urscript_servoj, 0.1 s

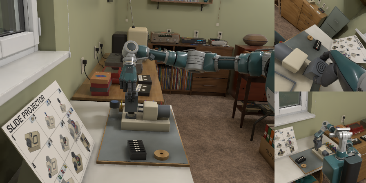R joints 81 26 -63 45 105 -95 -80, 653 -139 156, -1 1 -100, -16 99 1, 53, tips 15 13 124, 23 81 126, 6 80 125, -10 43 56, -22 42 51. Torso joints 577. Camera 460 1011 555, 14 -94 -31, -99 -16 4
servoj([1.4101, 0.4617, -1.0996, 0.7844, 1.8321, -1.6495, -1.3902])
rq_move(115)
set_thumb([0.015, 0.013, 0.124])
set_index([0.023, 0.081, 0.126])
set_middle([0.006, 0.080, 0.125])
set_ring([-0.010, 0.043, 0.056])
set_little([-0.022, 0.042, 0.051])
set_torso([0.577])

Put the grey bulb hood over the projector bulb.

servoj([1.3925, 0.4653, -1.0979, 0.7938, 1.8249, -1.6361, -1.3924])
rq_move(156)
set_thumb([0.016, 0.035, 0.121])
set_index([0.023, 0.071, 0.125])
set_middle([0.006, 0.068, 0.122])
set_little([-0.022, 0.042, 0.050])
